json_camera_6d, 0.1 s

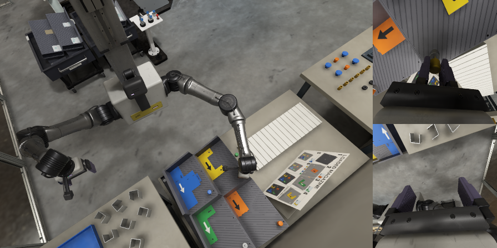R -430 205 849, 8 44 89, -88 46 -15, 94. L 311 273 1173, 8 44 89, 19 -89 42, 23. Base. Camera 1385, -8 -44 -89
{"right": {"position": [-0.430, 0.205, 0.849], "rotation": [0.475, 0.770, -0.425, -0.876, 0.459, -0.147], "gripper": 0.094}, "left": {"position": [0.311, 0.273, 1.173], "rotation": [-0.979, -0.131, 0.157, 0.186, -0.889, 0.419], "gripper": 0.023}, "base": [0.000, 0.000, 0.000]}

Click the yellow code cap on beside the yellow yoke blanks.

{"right": {"position": [-0.430, 0.205, 0.849], "rotation": [0.475, 0.770, -0.425, -0.876, 0.459, -0.147], "gripper": 0.094}, "left": {"position": [0.312, 0.276, 1.179], "rotation": [-0.979, -0.130, 0.158, 0.186, -0.889, 0.419], "gripper": 0.000}, "base": [0.000, 0.000, 0.000]}
